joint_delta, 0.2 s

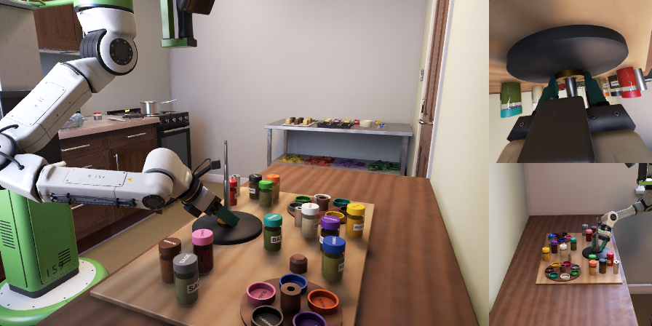R joints 105 55 -124 119 -109 43 -40, 654 26 46, 43 60 -68, -81 58 0, 52. Torso joints 482. Base. Camera 1017 -684 386, -39 89 -24, 92 40 -1

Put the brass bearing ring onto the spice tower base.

R499500501498500501500515 B500500500
